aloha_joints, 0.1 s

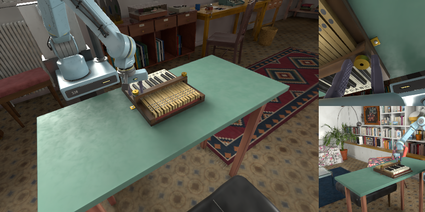R joints -3 37 23 108 -34 46 -139, 522 163 93, -1 0 -100, -25 -97 0, 38. Torso joints 519. Base. Camera 1094 -16 479, -68 37 -63, 52 85 -8
[-0.044, 0.649, 0.406, 1.881, -0.587, 0.805, -2.427, 0.53, 0.519, 0.000, 0.000, 0.000]

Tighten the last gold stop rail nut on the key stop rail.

[0.007, 0.672, 0.477, 1.864, -0.665, 0.837, -2.688, 0.53, 0.519, 0.000, 0.000, 0.000]
